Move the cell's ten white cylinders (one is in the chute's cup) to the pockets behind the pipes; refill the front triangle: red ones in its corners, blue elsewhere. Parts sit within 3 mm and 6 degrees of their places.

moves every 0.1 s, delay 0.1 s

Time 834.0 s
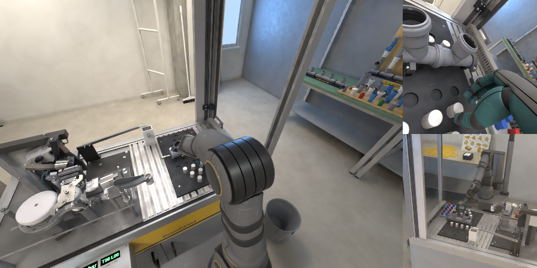C541 R499645375500600500550500587026t512520605i518558605m504558605e514553291

R500507501
R500514501
R501515501
R501511501t500505500i500498500m500497500
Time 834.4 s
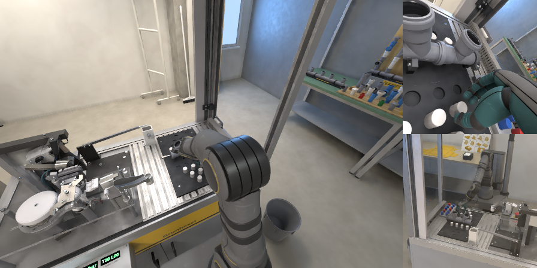C541 R499649375500600500550500587026t512520605i518558605m504558605e513554294

R500507500t500506500i500495500m500495500
R500504500
Rt500503499i500499500m500499500
R501501501t501506498i499498499m500499499
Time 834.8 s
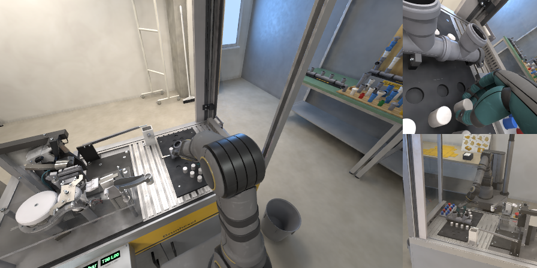C541 R499651375500600500550500587017t513525605i518555605m504554605e512554295

Rt501507498i499497499
R501499501t501507498
R501493500
R500485501
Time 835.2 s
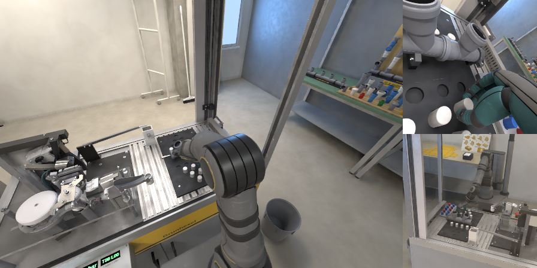C541 R499650375500600500550500587015t513527604i517555605m504554605e512554294

R495473505499501501500t500505499
R489465510498501501500i500496499m500498500
R481459518497501501500
R474458524497501502500
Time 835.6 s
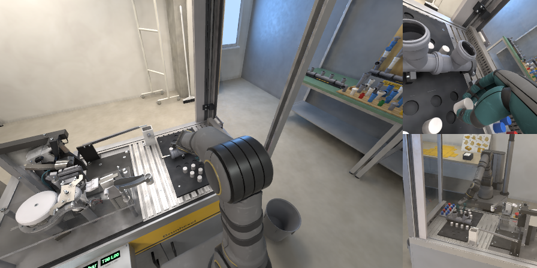C541 R496638378499600498551502586015t513527604i518555605m504554605e513553292

R468460529497502502500
R465464532497502502500
R462470534497502502500
R461476535498502502500
